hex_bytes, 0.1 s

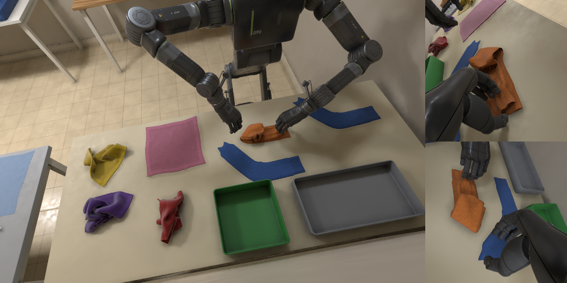R -1 774 529, -11 99 6, 83 12 -54, 41, tips 15 19 124, 21 75 125, 4 75 125, -13 75 122, -28 78 109. L 262 872 562, 1 100 0, 98 -1 17, 39, tips 15 -20 125, 21 -74 125, 4 -74 125, -12 -75 122, -27 -77 109. Base. Camera 910, -9 87 49, 99 10 0

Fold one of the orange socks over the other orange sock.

8008008008008008009218008008008008008008008008008008008008008008008027F6811800800800966800800800800800800800800800800800800800800800800800800
